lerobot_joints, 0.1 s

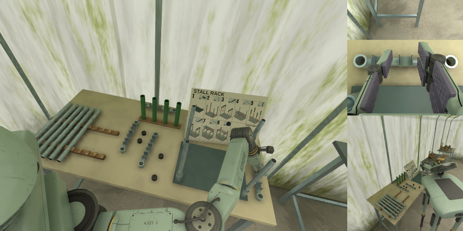R joints 40 105 -94 72 -113 82 78, 951 -152 91, 46 -45 -77, -70 -71 0, 40. Torso joints 570. Base. Camera 343 -230 781, 43 57 -70, 84 -53 9
{"j1.pos": 40.3, "j2.pos": 105.2, "j3.pos": -93.5, "j4.pos": 71.8, "j5.pos": -113.4, "j6.pos": 82.1, "j7.pos": 78.1, "grip.pos": 33, "t1.pos": 570.0, "forward.pos": 0.0, "left.pos": 0.0, "turn_left.pos": 0.0}

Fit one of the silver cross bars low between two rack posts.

{"j1.pos": 40.4, "j2.pos": 104.2, "j3.pos": -94.5, "j4.pos": 72.4, "j5.pos": -114.3, "j6.pos": 81.5, "j7.pos": 79.5, "grip.pos": 33, "t1.pos": 569.9, "forward.pos": 0.0, "left.pos": -0.2, "turn_left.pos": 0.0}
